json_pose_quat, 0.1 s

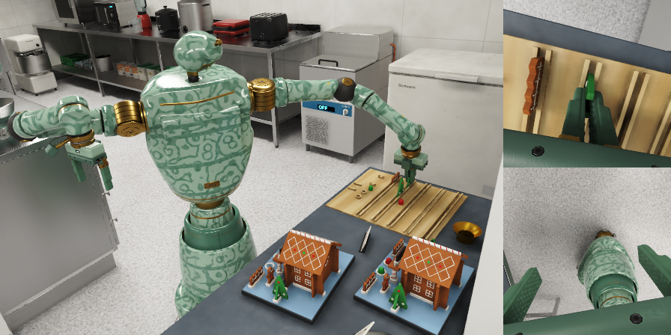R 360 -361 322, 0 0 -100, -76 -65 0, 110. L 326 736 38, -9 15 -98, 86 52 0, 6. Base. Camera 1494 -182 871, -86 22 -47, 29 95 -9
{"right": {"position": [0.360, -0.361, 0.322], "rotation": [0.001, 0.908, -0.418, 0.001], "gripper": 0.110}, "left": {"position": [0.326, 0.736, 0.038], "rotation": [0.078, -0.490, -0.867, -0.043], "gripper": 0.006}, "base": [0.000, 0.000, 0.000]}

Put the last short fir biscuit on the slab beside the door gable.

{"right": {"position": [0.361, -0.361, 0.322]}, "left": {"position": [0.325, 0.735, 0.056], "rotation": [0.078, -0.490, -0.867, -0.044]}}
